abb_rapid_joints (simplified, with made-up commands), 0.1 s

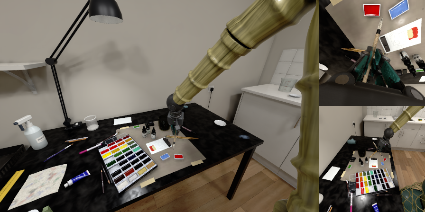R joints 162 14 4 124 -54 -33 78, 651 -310 134, 27 -20 -94, 58 81 -1, 10. Torso joints 429. Base. Camera 137 -31 561, 86 -29 -42, -32 -95 0
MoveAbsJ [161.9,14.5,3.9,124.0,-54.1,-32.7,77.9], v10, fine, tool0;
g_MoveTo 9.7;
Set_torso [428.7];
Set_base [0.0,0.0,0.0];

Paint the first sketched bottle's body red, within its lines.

MoveAbsJ [158.7,9.4,7.2,118.7,-47.2,-36.8,84.7], v300, fine, tool0;
g_MoveTo 0.1;
